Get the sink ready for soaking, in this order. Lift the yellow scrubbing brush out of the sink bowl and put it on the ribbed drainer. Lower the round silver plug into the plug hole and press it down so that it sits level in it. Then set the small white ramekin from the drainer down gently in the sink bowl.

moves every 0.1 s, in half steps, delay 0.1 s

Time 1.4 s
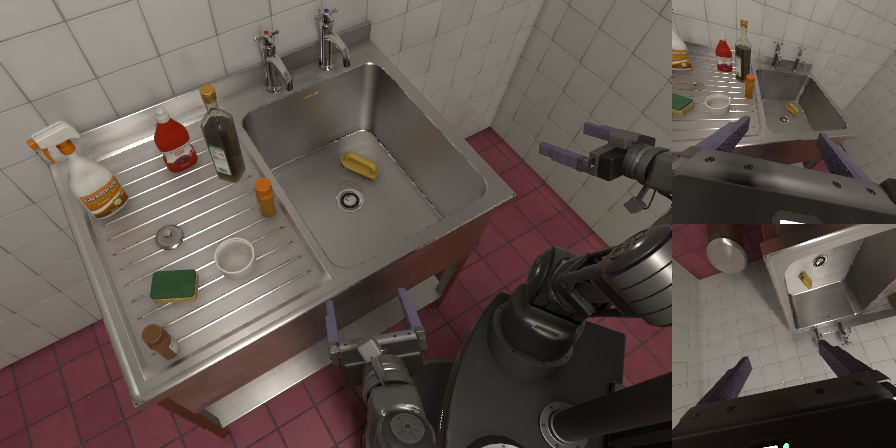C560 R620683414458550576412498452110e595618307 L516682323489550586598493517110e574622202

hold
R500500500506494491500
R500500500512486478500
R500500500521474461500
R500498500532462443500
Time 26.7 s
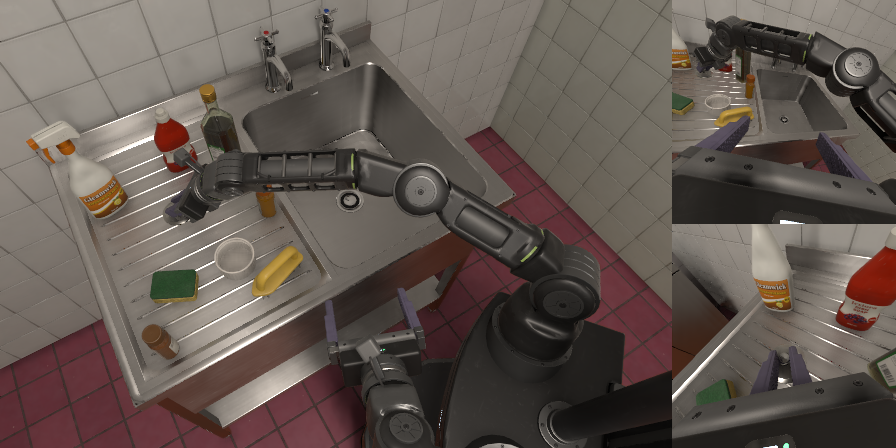C560 R411722391434573517525500597019e540667369 L516682323489550586598493517110e575622202

R529478511500508500500
R547466520500512500500
R564458529500516500500e550434527
R577446535500522500500
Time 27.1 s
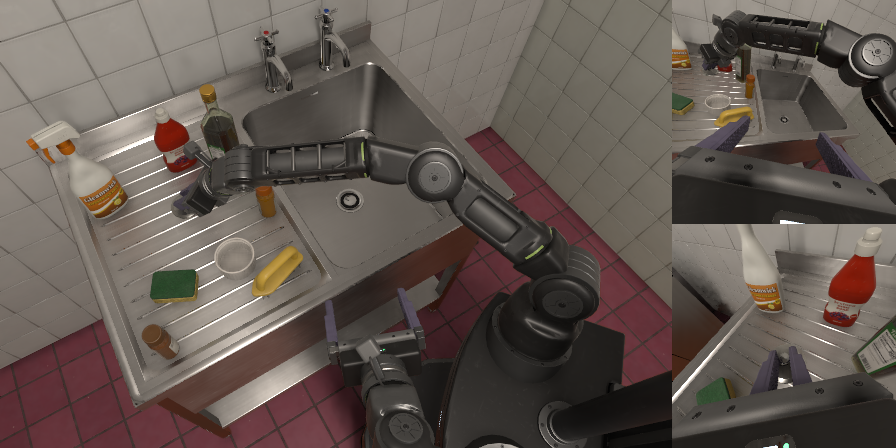C560 R418717394435573522532500595019e545659372 L516682323489550586598493517110e575622202

R584442541498524500500
R588442545498524498500
R589446551500524498500
R588454557500524498500
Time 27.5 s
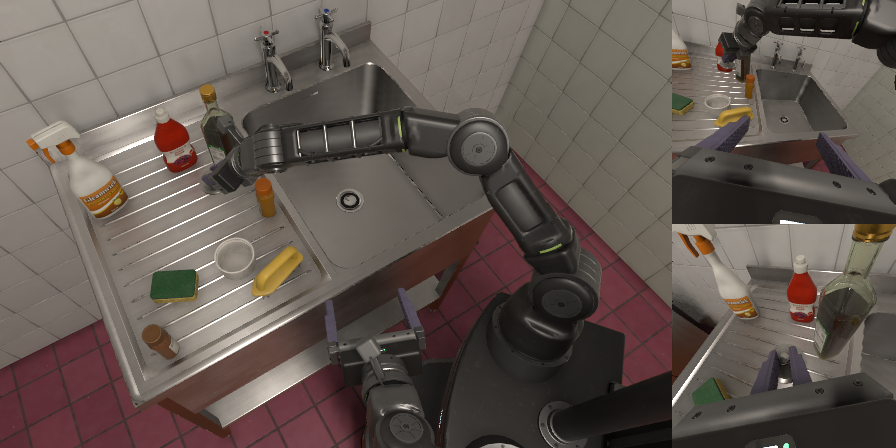C560 R436705404440573533548500588019e559642375 L516682323489550586598493517110e574622202

R589466564500524498500
R588486570500524500500
R585506571500524500500
R580532568500524498500e533490510
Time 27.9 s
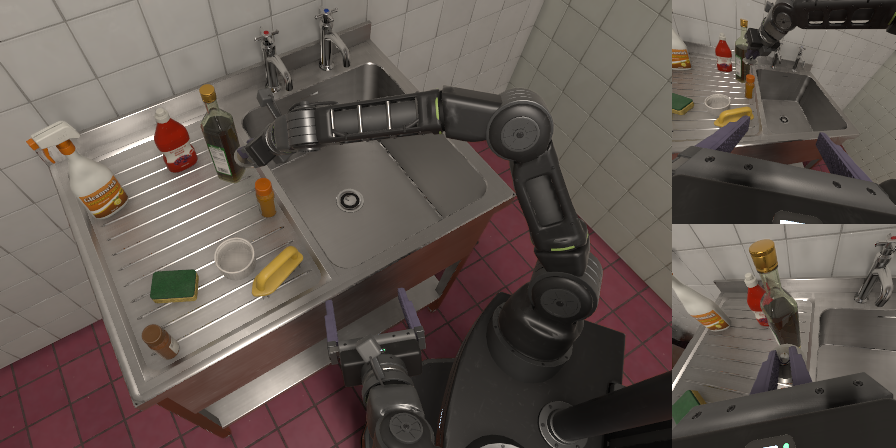C560 R455700418447573543563500577019e572632375 L516682323489550586598493517110e574622202

R575550563500524498500
R567564558500524500500
R562572553500522500500
R559582546500522500500
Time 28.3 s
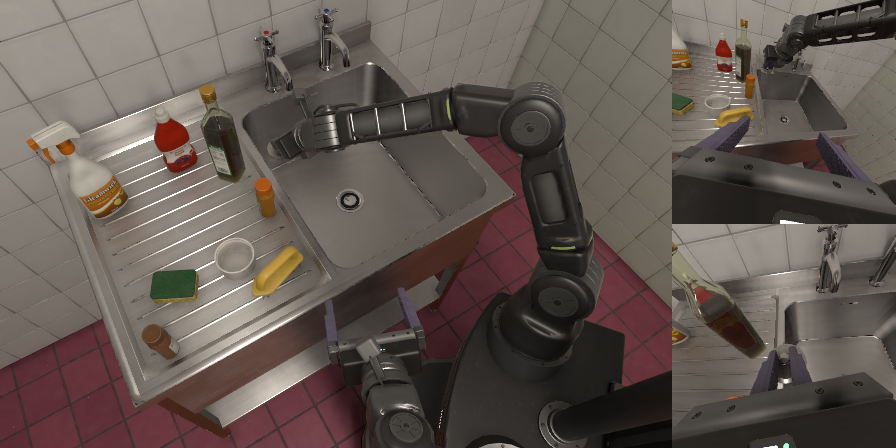C560 R471713432456573552576500565019e577631377 L516682323489550586598493517110e574622202

R558584542500522500500
R556586540500522500500
R555590538500522500500
R551590533500522500500
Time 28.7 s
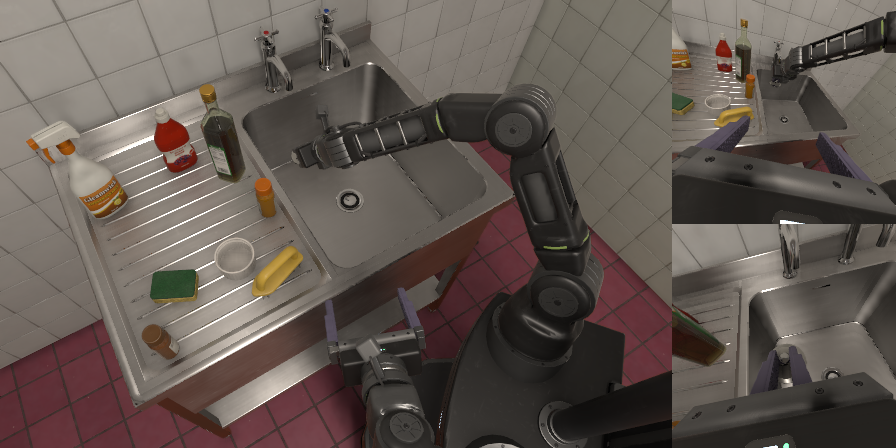C560 R483732441465573558586500551019e574634379 L516682323489550586598493517110e574622202

R550590531500522500500e474538524
R550592531500522500500
R550594529500522500500
R548594526502520500500
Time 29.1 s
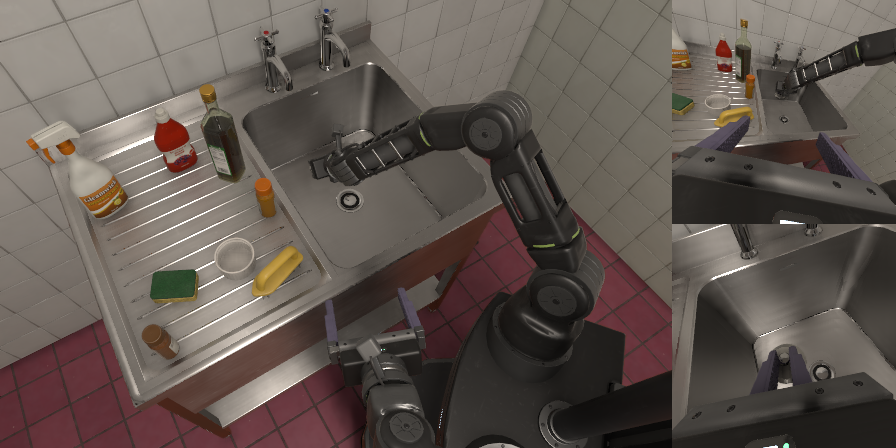C560 R494753449476574563593500536019e568642384 L516682323489550586598493517110e574622202

R547594524502520500500
R547594524500520500500
R547594522500520502500
R547596520500520502500
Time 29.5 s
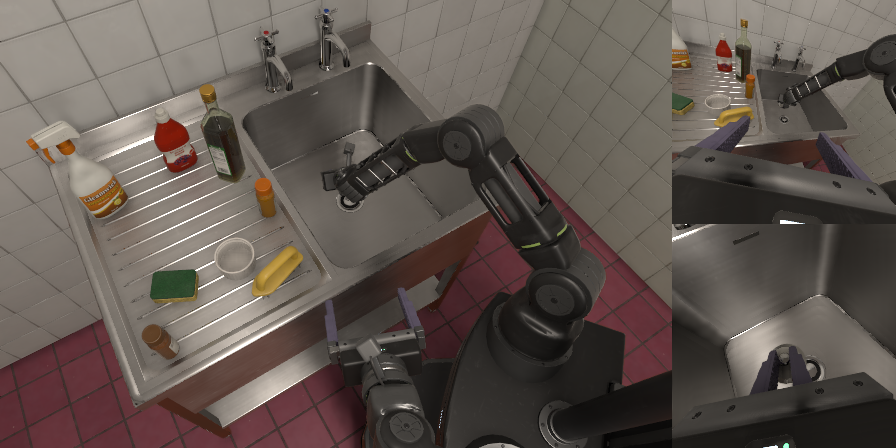C560 R504774454486573567598500521019e562655389 L516682323489550586598493517110e574622202

R543594519500520500500
R538586516500516500500
R531574511500514500500
R519552505500510500500
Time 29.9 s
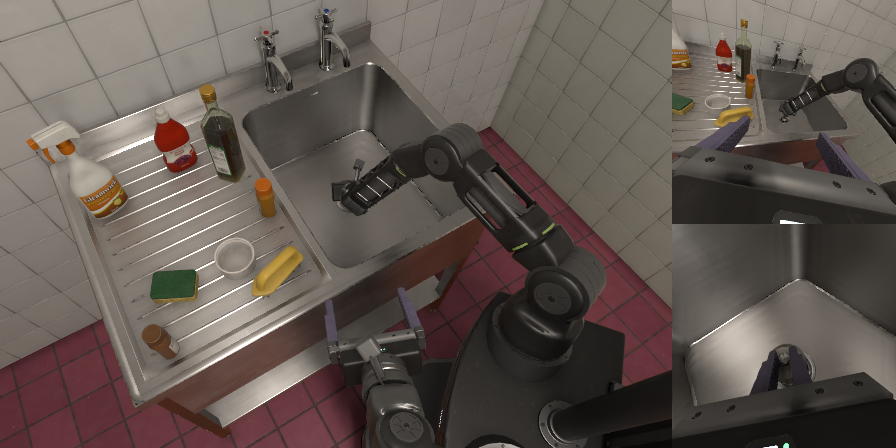C560 R513795459495573568600500508019e558671393 L516682323489550586598493517110e574622202

R512532502500506500500
R506512501
R502502498
hold
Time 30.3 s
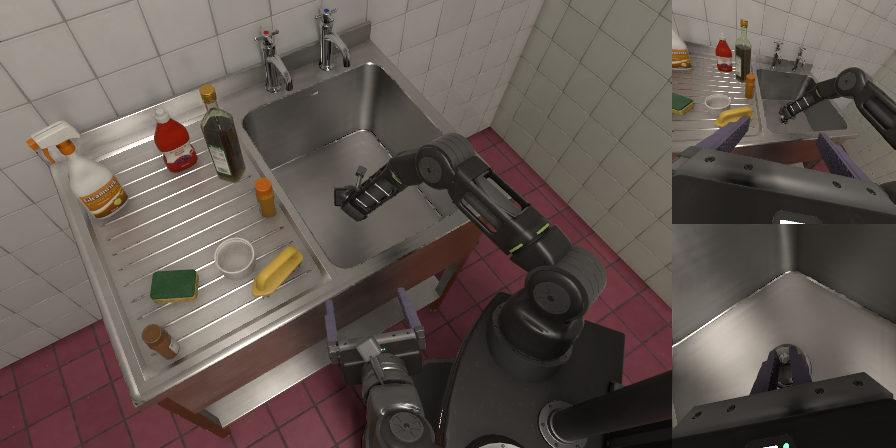C560 R515801460498573568600500504019e556679394 L516682323489550586598493517110e574622202

hold
hold
hold
R500496498
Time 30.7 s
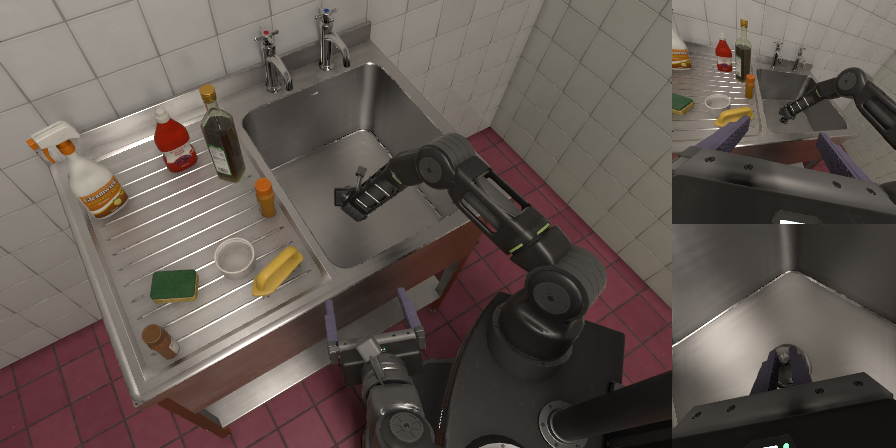C560 R515801459498573568600500504019e556679394 L516682323489550586598493517110e574622202

hold
hold
R500498498
hold
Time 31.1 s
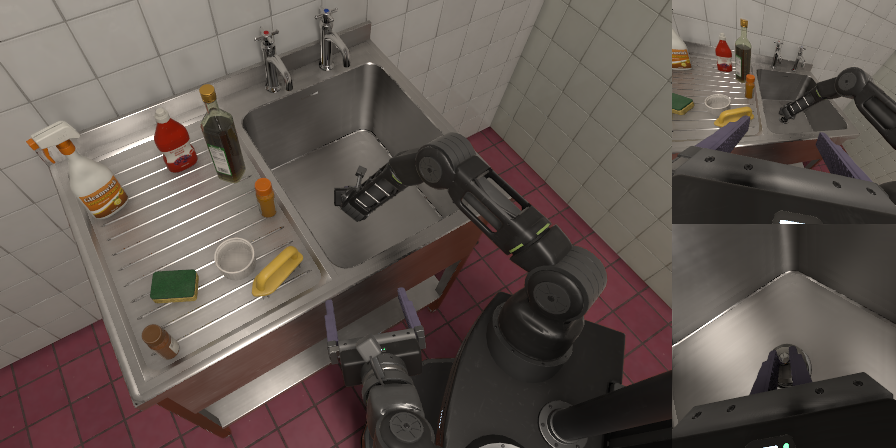C560 R515801459498573568600500504019e556679394 L516682323489550586598493517110e574622202

hold
R498510498
R498522500
R500528500
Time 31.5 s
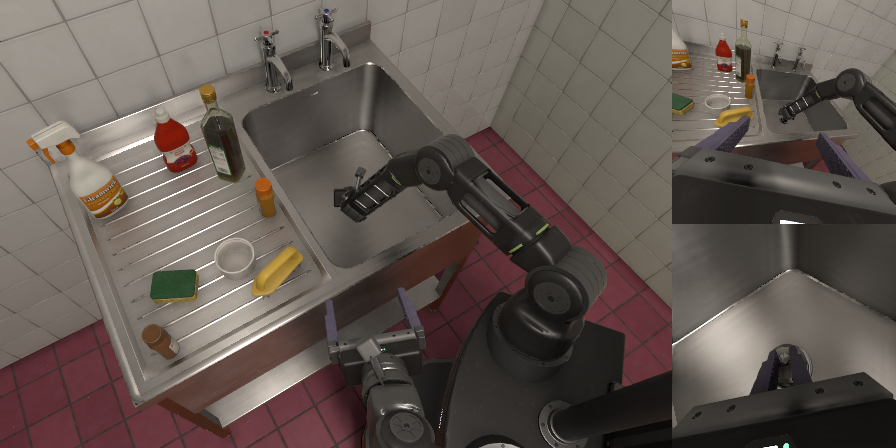C560 R514803459498573568600500504019e556680393 L516682323489550586598493517110e574622202

R500526500
R500520498
R502516498
R502514498
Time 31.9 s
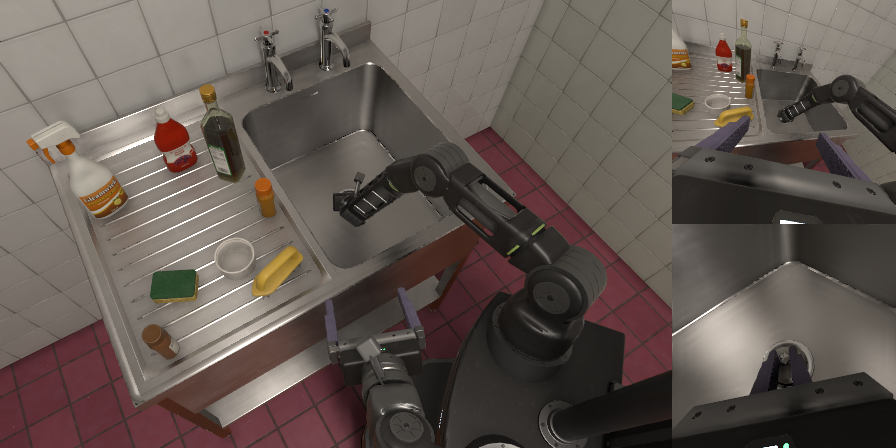C560 R514809459498573568600500504019e555686393 L516682323489550586598493517110e574622202

R502516498
R502520498
R502526498
R502528498
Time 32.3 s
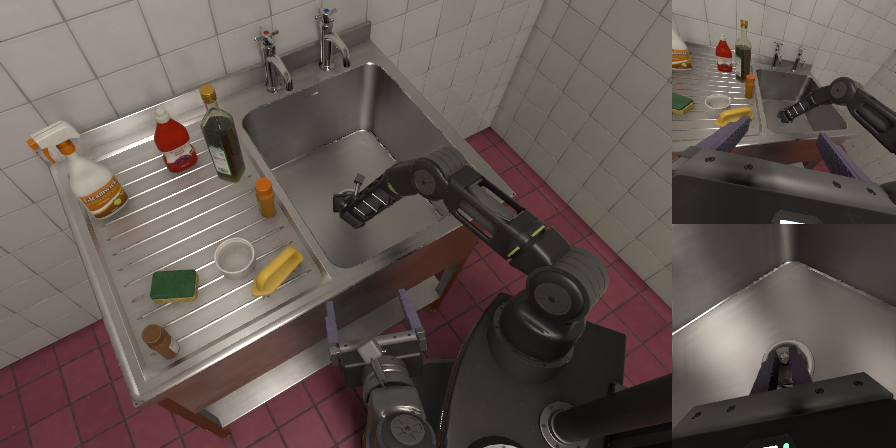C560 R514809459498572569600500503019e555688393 L516682322489550586598493517110e574622202

R502528498498500500500
hold
hold
R502520498
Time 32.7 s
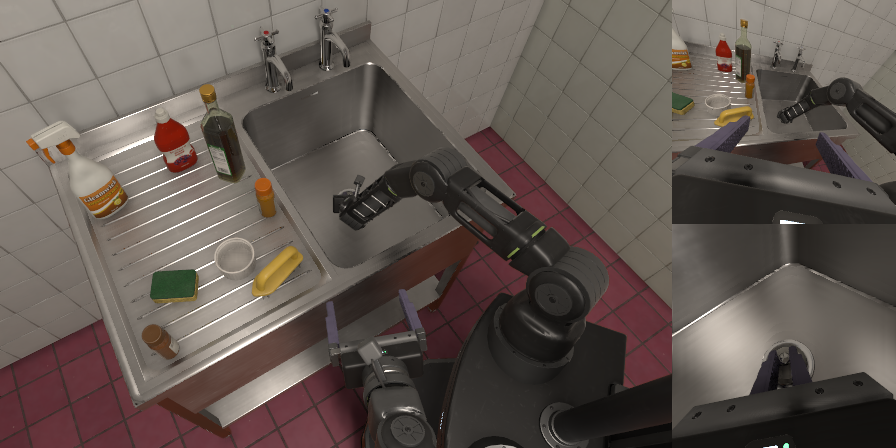C560 R514809459498571570600500503019e554688393 L516682322489550586598493517110e574622202

R503512496
R503504496
R503498496
hold
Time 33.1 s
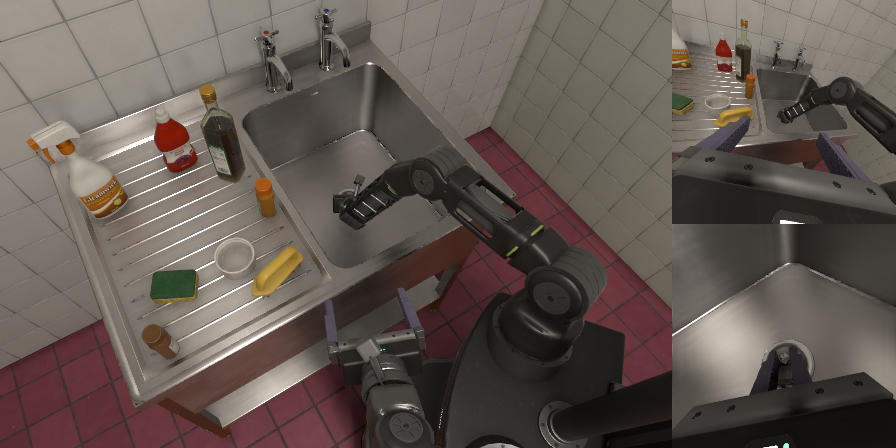C560 R514809459498572569600500503019e554687393 L516682323489550586598493517110e574622202

hold
hold
R503500496498500500522
R503502496
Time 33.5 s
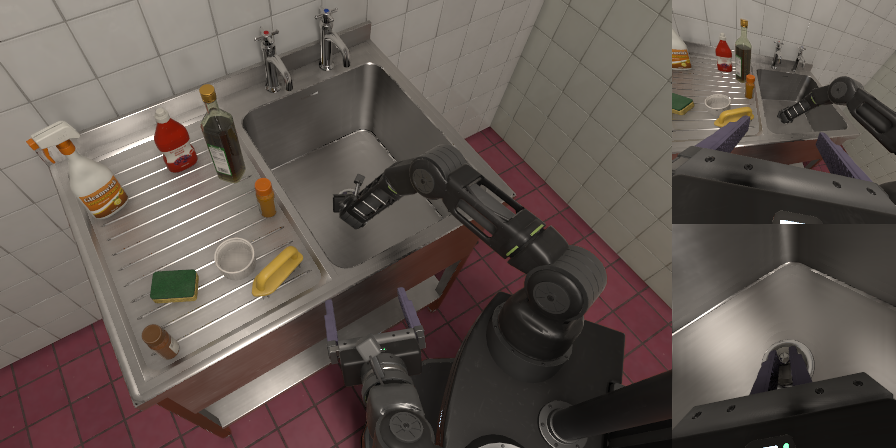C560 R514809459498572569600500503019e554687393 L516682323489550586598493517110e574622202

hold
hold
R500498500
hold
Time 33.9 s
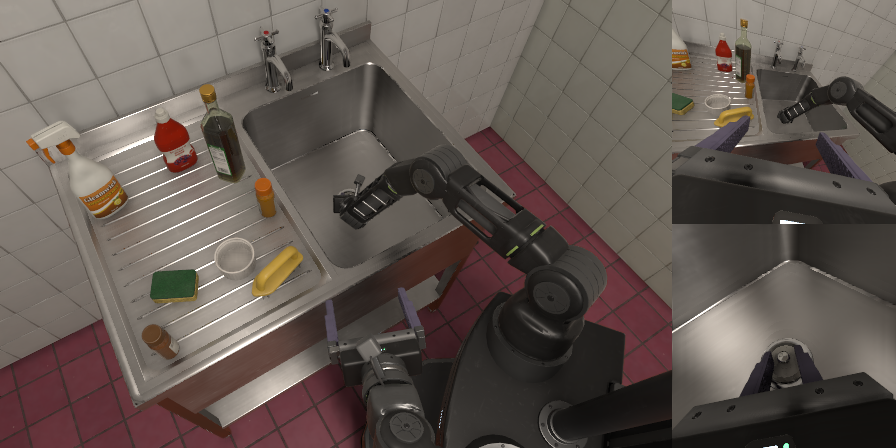C560 R514810459498573568600500503040e554687393 L516682323489550586598493517110e574622202

hold
hold
R501484494
R502466488500500500540
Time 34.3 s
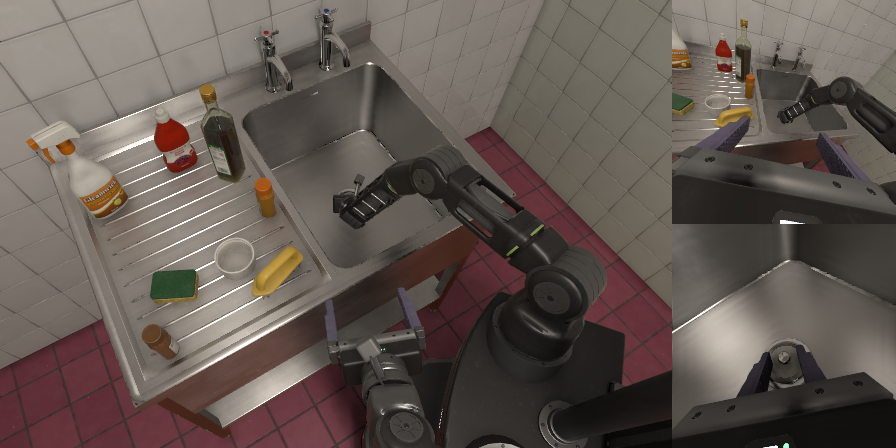C560 R514810459498573568600500503041e554687393 L516682323489550586598493517110e574622202

R502446478500496500540
R499430469498492500540
R498414463498488500540
R499406457498484498540
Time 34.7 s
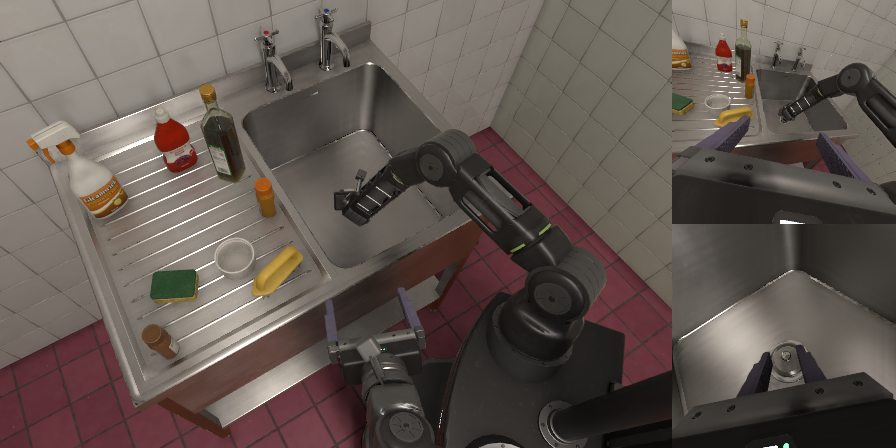C560 R514797454495573568600500508042e556675392 L516682323489550586598493517110e574622202

R498404453498482498540
R494404450496482497540
R491404448496482497540
R487404447496482497536
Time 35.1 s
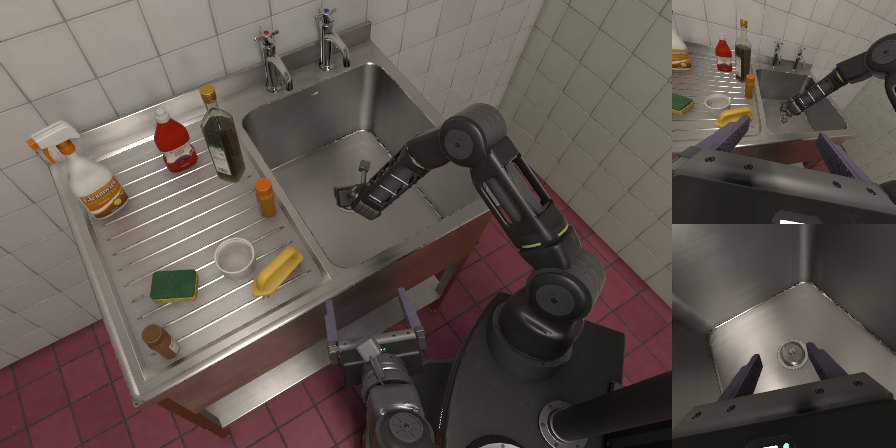C560 R513776443487575565598499521078e562654389 L516682323489550586598493517110e574622202

R485406445497480495500
R481408442499478496500
R477410441498478498500
R476412439496478497500
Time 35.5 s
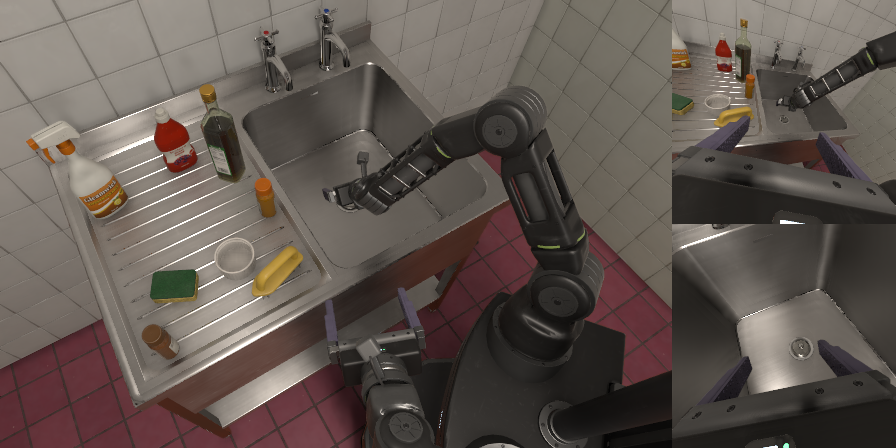C560 R509756431479576561593497536110e572637382 L516682323489550586598493517110e574622202

R470416436496478497500
R465418433497476495500
R461422433495474495500
R455426430494474497500
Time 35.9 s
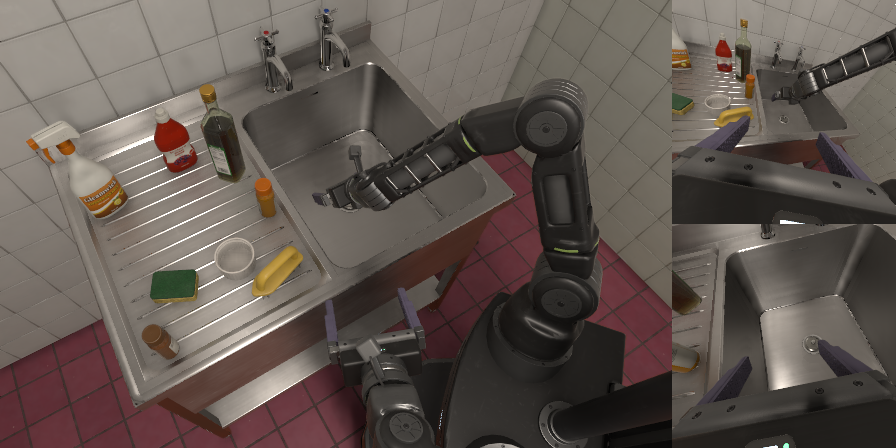C560 R502738417470578554585496552110e582626374 L516682323489550586598493517110e574622202

R451432429496474497500
R445438428496472497500
R439446427496472497500
R433452426496472497500
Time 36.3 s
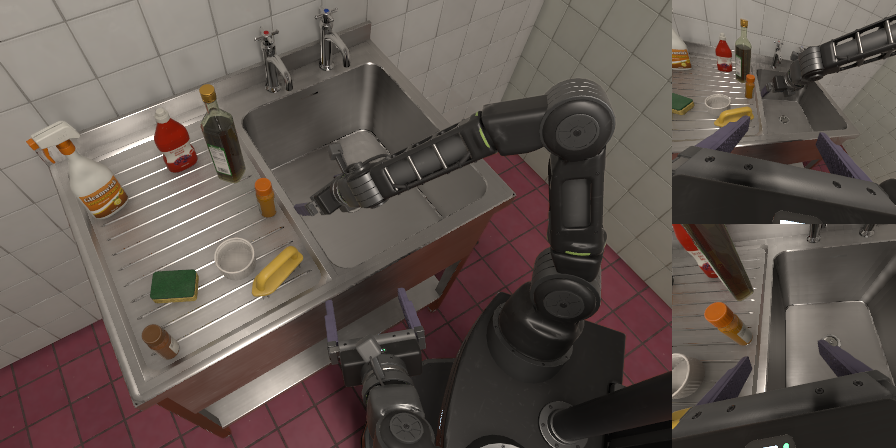C560 R489722399461581543570496571110e587622368 L516682323489550586598493517110e574622202

R429462425495470495500
R424472424495468495500
R419486428496468497500
R417496429496468497500
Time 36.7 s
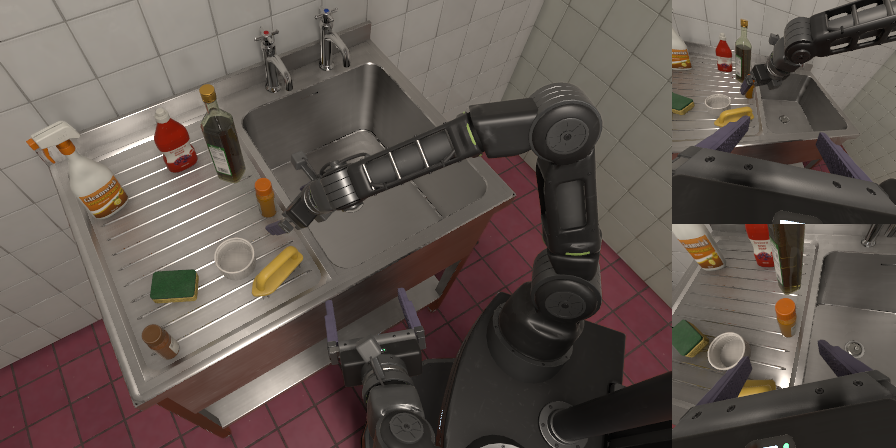C560 R474716385456584532555496584110e582623368 L516682323489550586598493517110e574622202

R416508433494468497500e439538514
R417518437494468497500
R427528451496470499500
R441532464496474499500
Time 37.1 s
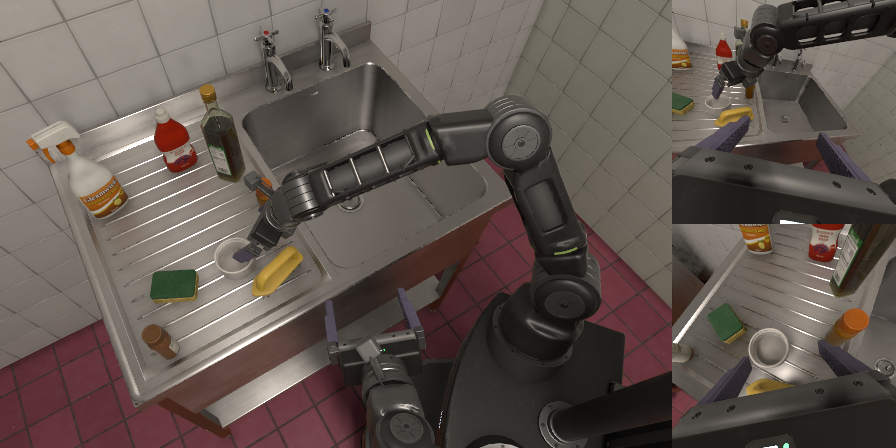C560 R455719371452586518533499594110e569631370 L516682323489550586598493517110e574622202

R463530480498480500500
R480522488498488500500
R492512497
R498504500500498502500
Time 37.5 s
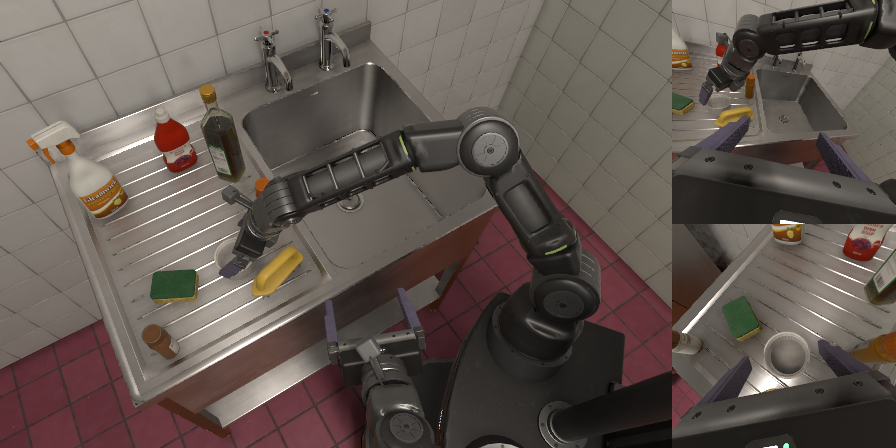C560 R448725366452587510521500598110e560638372 L516682323489550586598493517110e575622202

R502498500
hold
hold
hold
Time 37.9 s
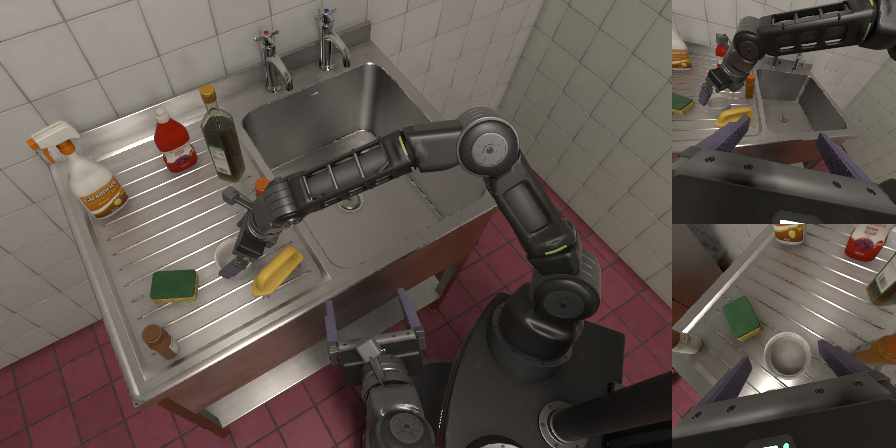C560 R447725366451586510520500598110e560639372 L516682323489550586598493517110e575622202

R502498502
R504500503
hold
hold
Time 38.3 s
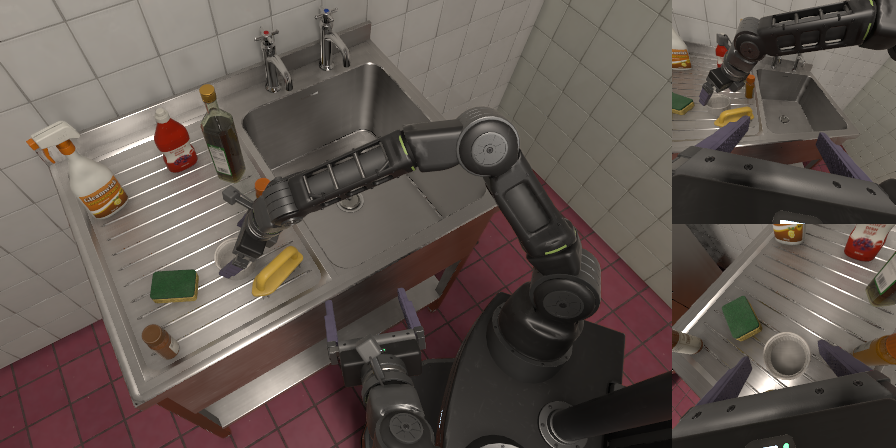C560 R448726367451586510520500598110e560639372 L516682323489550586598493517110e574622202

hold
R498508500
R496522501
R493534503
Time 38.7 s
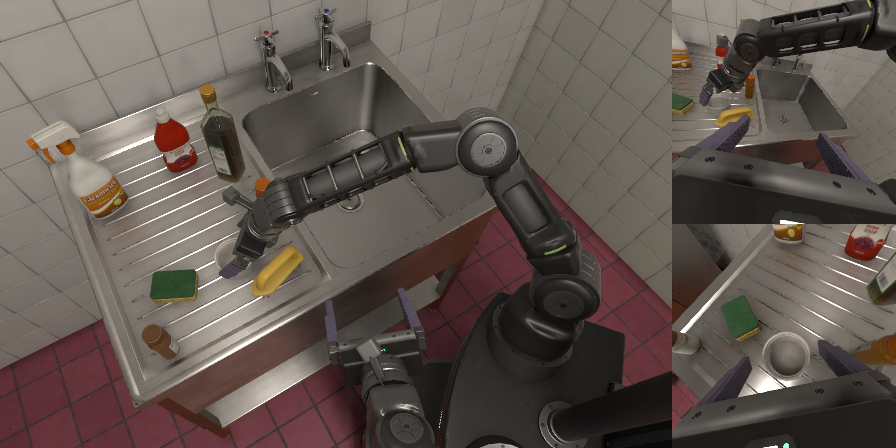C560 R447727367451586510520500598110e560639372 L516682323489550586598493517110e574622202

R492540501
R490540500
R492536501
R494528501
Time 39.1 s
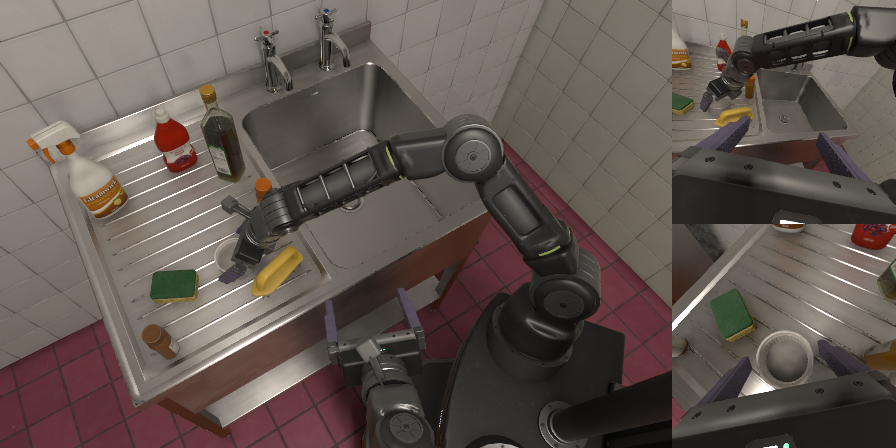C560 R445736368451587510520500598110e556643372 L516682323489550586598493517110e574622202

R496520501
R498510500
hold
R502498500
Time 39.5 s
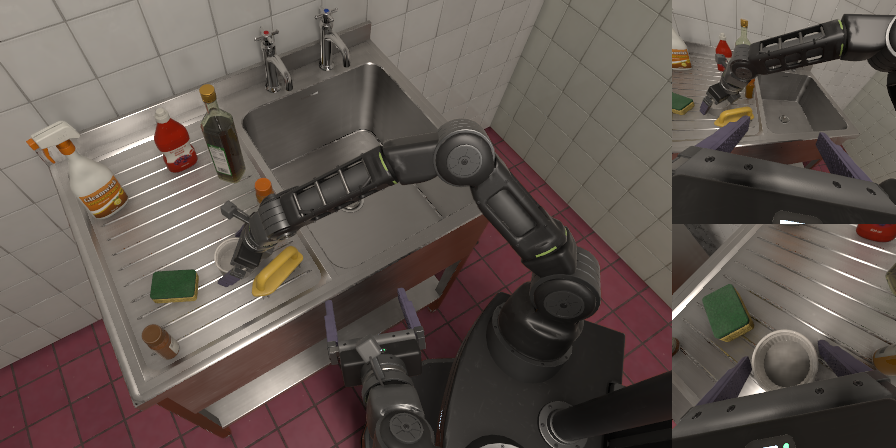C560 R444740368451586510520500598110e553645372 L516682323489550586598493517110e575622202

R502498500500500500460
R502498500500500500460
R502498498500500500460
R502498498500500500460
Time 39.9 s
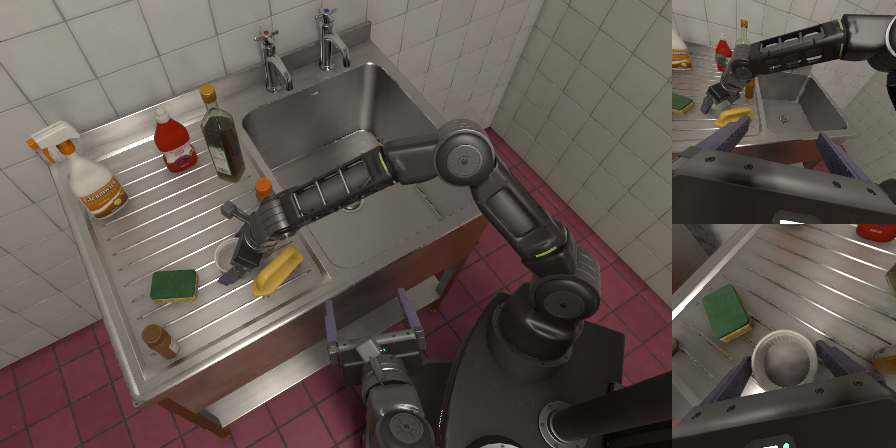C560 R444740368451587510520500598099e553646372 L516682323489550586598493517110e575622202

R502498500500500500460
R502498500500500500490
R502496500500500500490
R502488500500500500490
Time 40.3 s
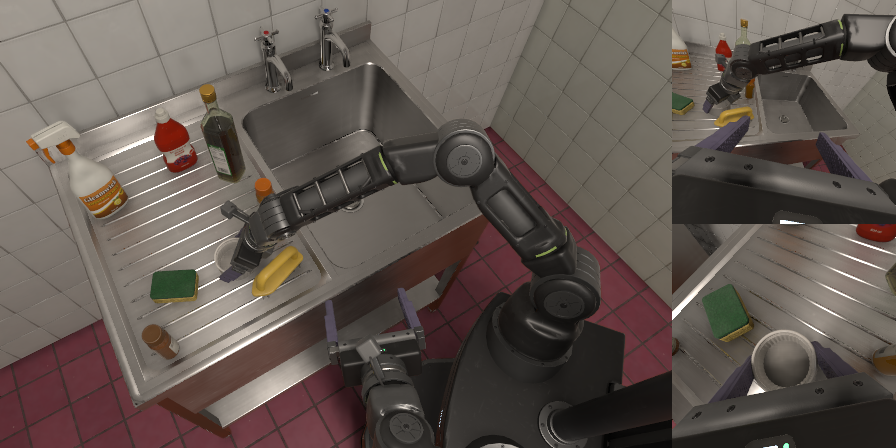C560 R444740368451587510520500598089e553645372 L516682323489550586598493517110e575622202

R500474500
R500458502
R497446506
R495442507
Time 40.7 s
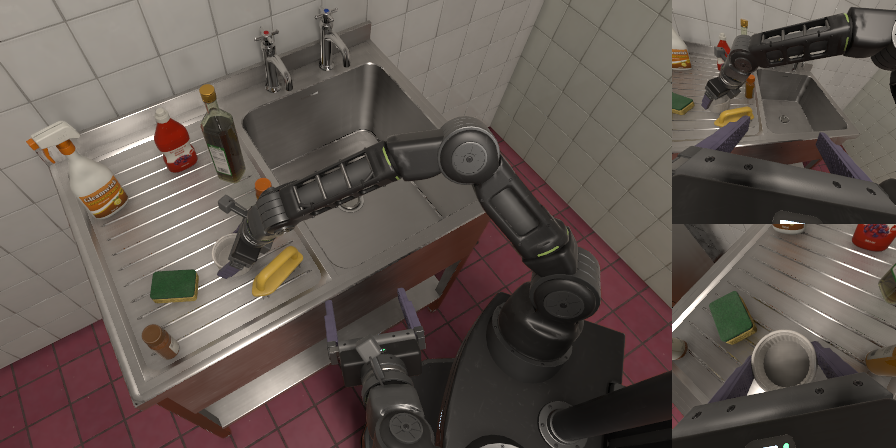C560 R443734368451587510520500598089e555644372 L516682323489550586598493517110e575622202

R495444507e509496506
R497458508
R499472506
R500486502
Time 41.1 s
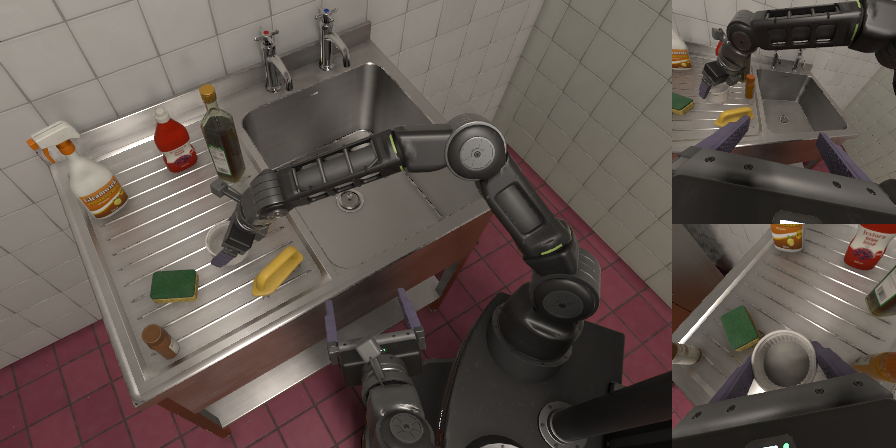C560 R442724370451587510520500598089e557643373 L516682323489550586598493517110e575622202

R500494500
hold
hold
R514490502
